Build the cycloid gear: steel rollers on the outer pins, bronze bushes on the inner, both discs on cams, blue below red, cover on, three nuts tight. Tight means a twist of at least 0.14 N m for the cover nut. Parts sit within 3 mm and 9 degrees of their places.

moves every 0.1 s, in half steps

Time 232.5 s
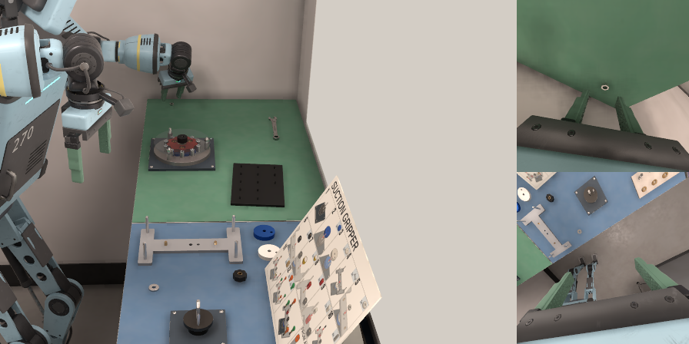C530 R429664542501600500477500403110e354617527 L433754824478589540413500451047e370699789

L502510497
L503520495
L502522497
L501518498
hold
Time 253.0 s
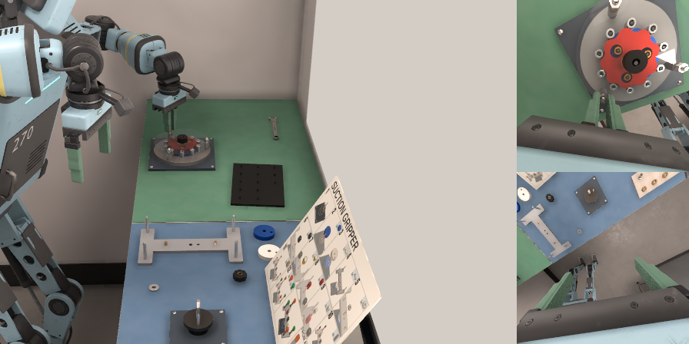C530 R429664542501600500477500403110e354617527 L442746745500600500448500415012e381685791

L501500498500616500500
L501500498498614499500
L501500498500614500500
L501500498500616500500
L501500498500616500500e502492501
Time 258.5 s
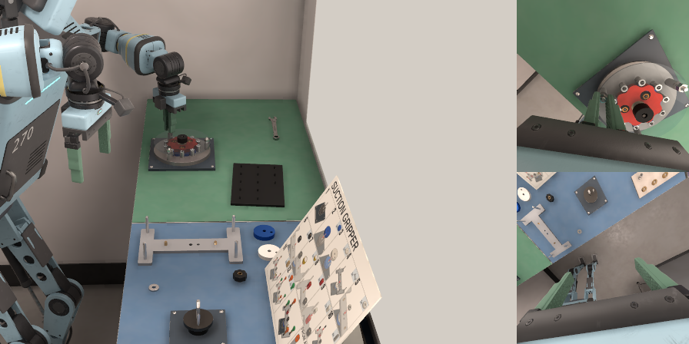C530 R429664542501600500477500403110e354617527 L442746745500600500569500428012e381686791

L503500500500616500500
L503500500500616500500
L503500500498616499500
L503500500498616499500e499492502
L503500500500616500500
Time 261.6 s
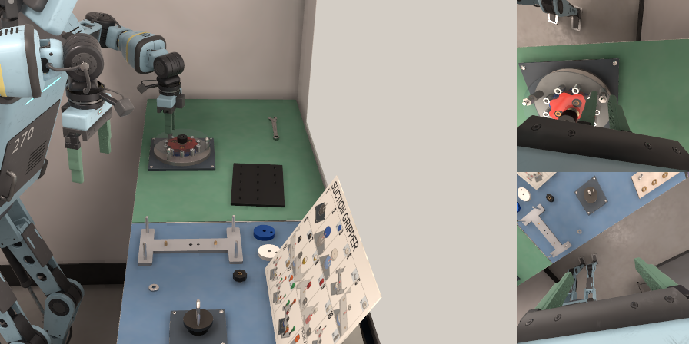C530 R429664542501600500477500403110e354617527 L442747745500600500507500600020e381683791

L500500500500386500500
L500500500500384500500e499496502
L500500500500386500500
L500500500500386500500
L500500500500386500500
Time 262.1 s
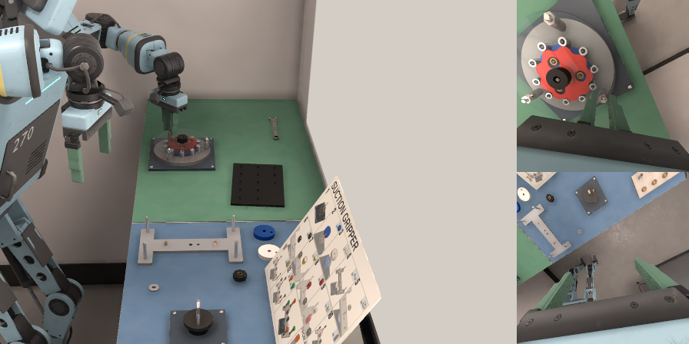C530 R429664542501600500477500403110e354617527 L442747745500600500415500553020e381684791

L500500500500386500500
L500500500500386500500
L500500500500386500500e503496500
L500502500500386500500
L500500500500386500500
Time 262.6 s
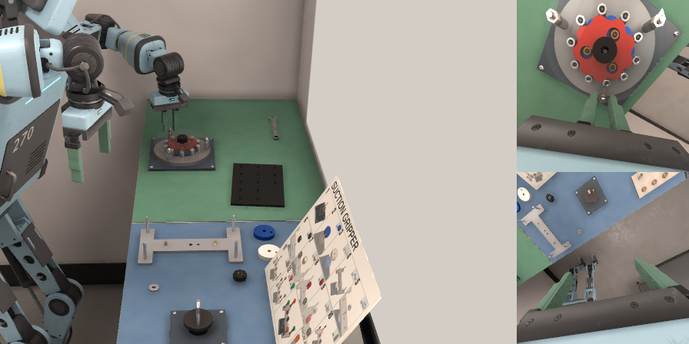C530 R429664542501600500477500403110e354617527 L442747745500600500414500449020e381684791

L500500500500384500500
L500500500500386500500
L500500500500386500500
L500500500500386500500e500500500
L500500500498386499500
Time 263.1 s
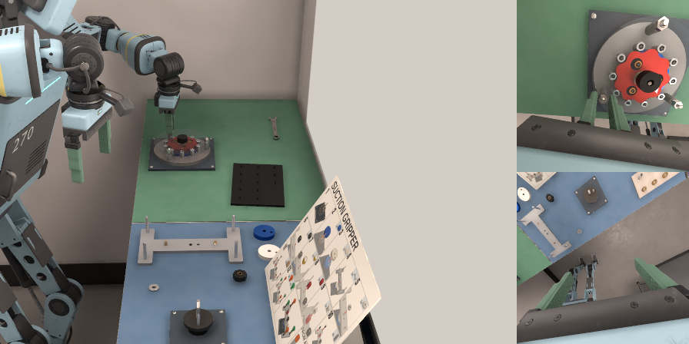C530 R429664542501600500477500403110e354617527 L442747745500600500505500400020e381685791

L500500500498386499500
L500502500500386500500
L501500498500386500500e502498501
L500500500500384500500
L500500500500386500500
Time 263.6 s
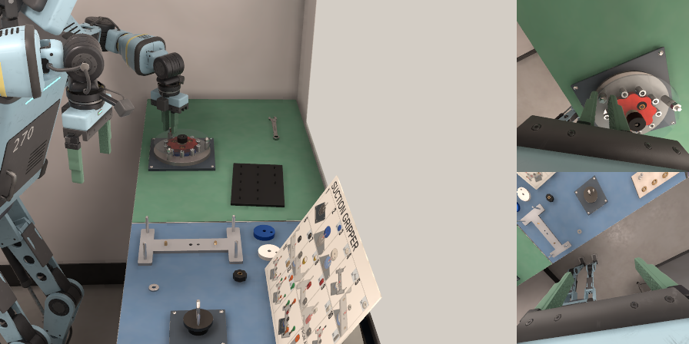C530 R429665542501600500477500403110e354617527 L442747745500600500591500459020e381686791

L500498500498394499480
L500500500500434500500
L500500500500476500500
hold
L503500500500510500500
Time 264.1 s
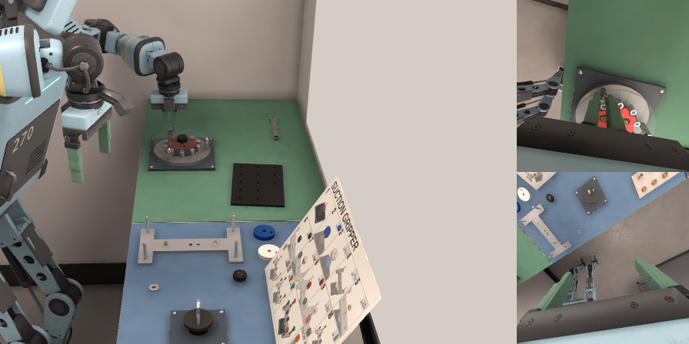C530 R429664542501600500477500403110e354617527 L442747745500600500600500510012e380688791

L503500500500550500500e500492503
L503500500500592500500
L502500501500612500500
L503500500500616500500
L503500500500616500500e504490501
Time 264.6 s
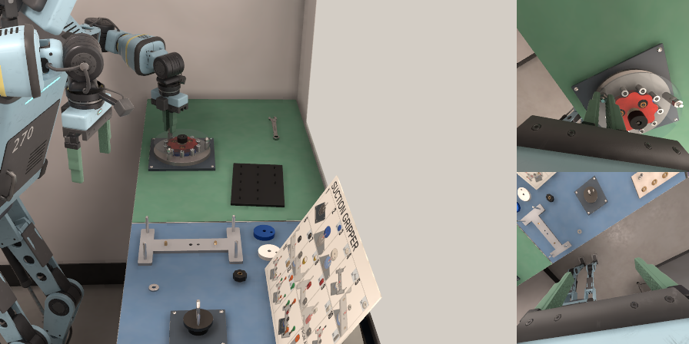C530 R429664542501600500477500403110e354617527 L442747745500600500577500436012e381687791

L503500500500616500500
L503500500498616499500
L503500500498616499500
L503500500500618500500
L503500500500616500500e503488502
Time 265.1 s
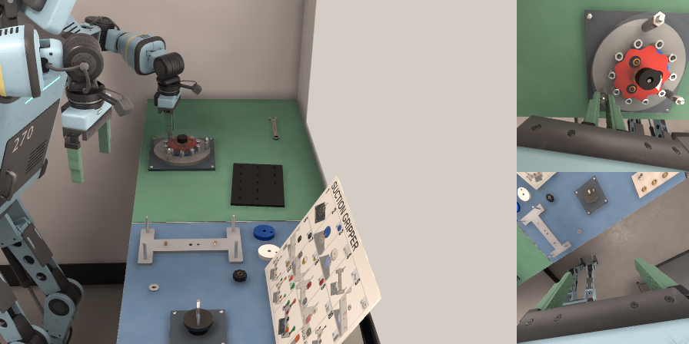C530 R429664542501600500477500403110e354617527 L442747745499600500478500402012e381686791

L503500500500616500500
L503500500500616500500
L503500500498616499500
L501500498498616499500
L501500498500616500500
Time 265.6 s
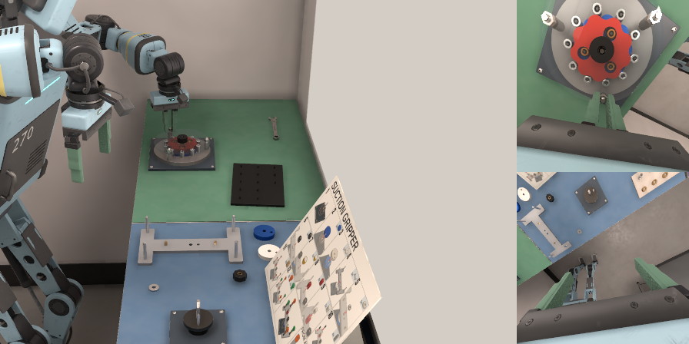C530 R429664542501600500477500403110e354617527 L442747745499600500403499474012e381685791

L501500498500616500500e502494501
L501500498500616500500
L501500498498616499500
L501500498498616499500
L501500498500616500500e502494501
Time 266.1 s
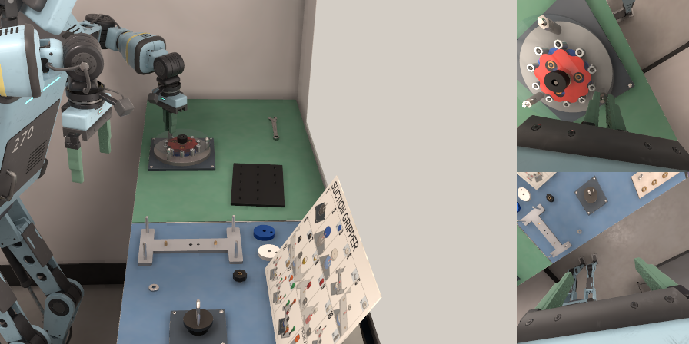C530 R429664542501600500477500403110e354617527 L442747745500600500433500575012e381684791

L501500498500614500500
L501500498500614500500
L501500498500614500500
L501500498500606500500e502494501
L501500498498566499500
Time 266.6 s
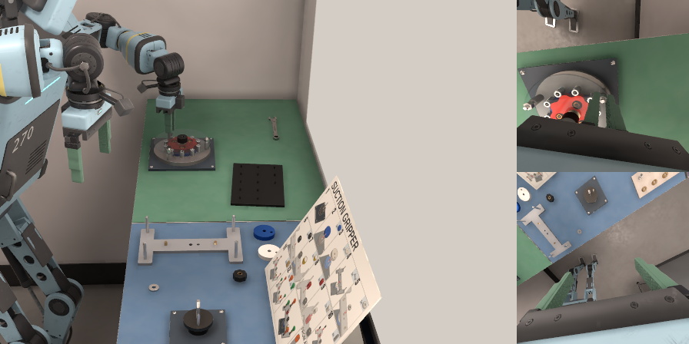C530 R429664542501600500477500403110e354617527 L442747745500600501532499595012e382683791

L500500500498524499500
hold
L500500500
L500500500502502501515
L500500500500502500507
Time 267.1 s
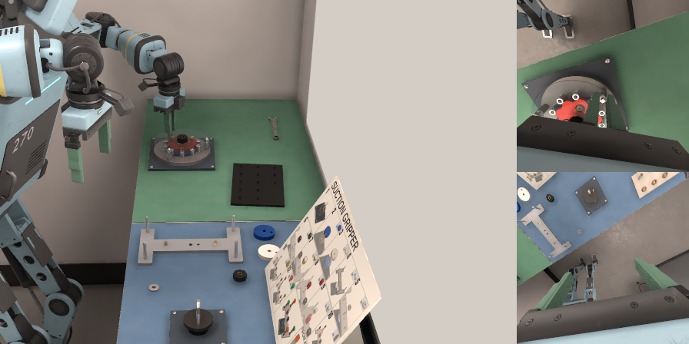C530 R429664542501600500477500403110e354617527 L442747745500600500542500591012e381683791

hold
L500500500500500500500
hold
hold
L500482500
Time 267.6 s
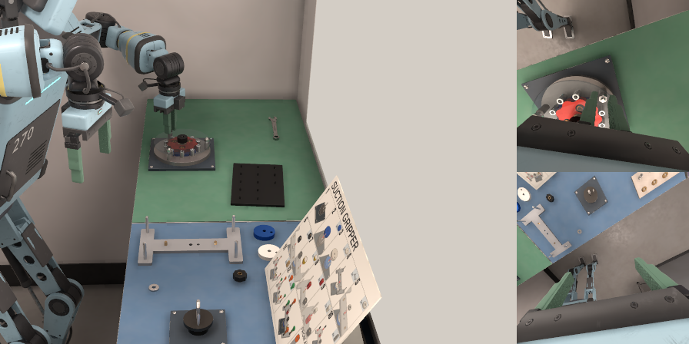C530 R429664542501600500477500403110e354617527 L442747745500600500542500591019e381683791

L500458500500500500530
L503434495
L507420490
L515416482
L520422475
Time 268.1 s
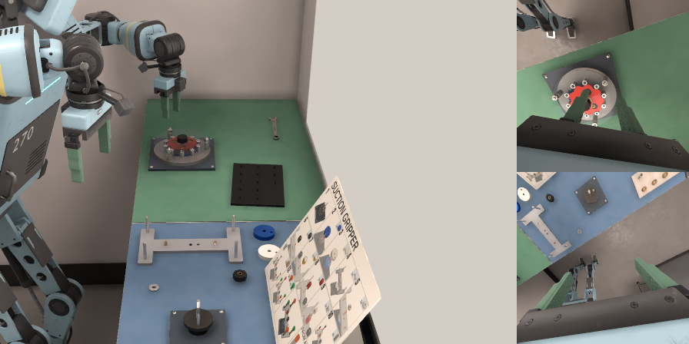C530 R429664542501600500477500403110e354617527 L444729743501600500543500590049e384681791

L517444476
L513464482
L507482490
hold
hold
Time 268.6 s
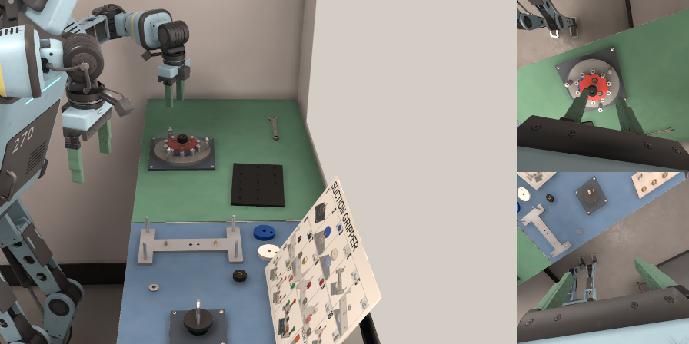C530 R429664542501600500477500403110e354617527 L447720739500600500543500590049e390676790

hold
hold
hold
hold
hold
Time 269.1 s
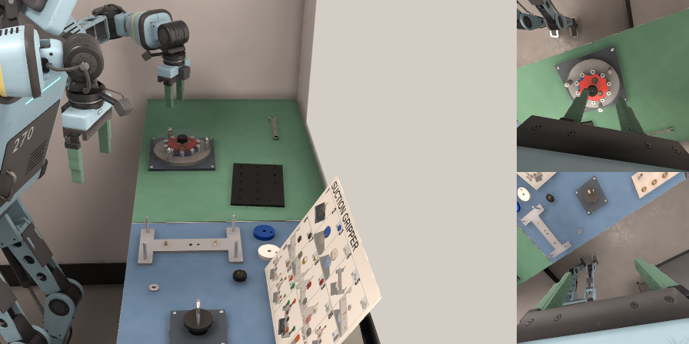C530 R429664542501600500477500403110e354617527 L447720739500600500543500590049e390676790

hold
hold
hold
hold
hold
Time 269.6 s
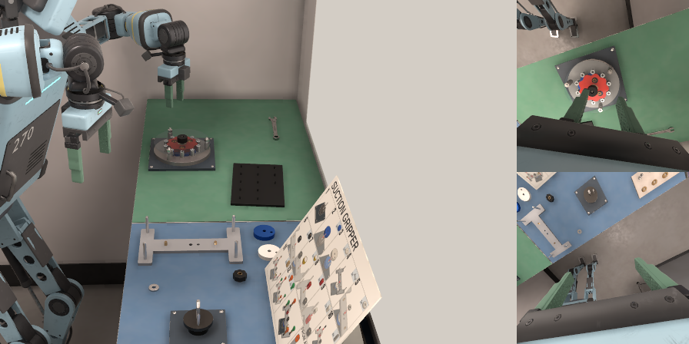C530 R429664542501600500477500403110e354617527 L447720739500600500543500590049e390676790

done
